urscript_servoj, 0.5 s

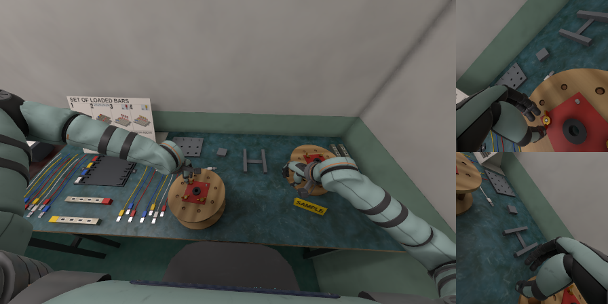R joints 15 52 -26 134 64 -94 63, 372 -204 173, 0 0 -100, 94 34 0, 26, tips 13 20 104, 20 59 105, 6 58 105. L joints 87 60 -108 127 70 -73 125, 371 172 149, -25 -2 -97, -96 -9 25, 16, tips 12 -25 104, 20 -54 105, 5 -54 105. Torso joints 382. Base. Head 3 49. Camera 80 4 660, 65 3 -76, 5 -100 0
servoj([0.2676, 0.9003, -0.4459, 2.3415, 1.1206, -1.6458, 1.0995]) # right
rq_move(173) # right
set_thumb([0.013, 0.020, 0.104]) # right
set_index([0.020, 0.059, 0.105]) # right
set_middle([0.006, 0.058, 0.105]) # right
servoj([1.5192, 1.0485, -1.8809, 2.2179, 1.2281, -1.2719, 2.1815]) # left
rq_move(203) # left
set_thumb([0.012, -0.025, 0.104]) # left
set_index([0.020, -0.054, 0.105]) # left
set_middle([0.005, -0.054, 0.105]) # left
set_torso([0.382])
set_base([0.000, 0.000, 0.0000])
set_head([0.0518, 0.8482])

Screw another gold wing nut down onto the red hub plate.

servoj([0.2666, 0.8992, -0.4473, 2.3427, 1.1180, -1.6465, 1.1004]) # right
set_thumb([0.014, 0.020, 0.104]) # right
servoj([1.4908, 0.9824, -1.8954, 2.1878, 1.2570, -1.3789, 2.4610]) # left
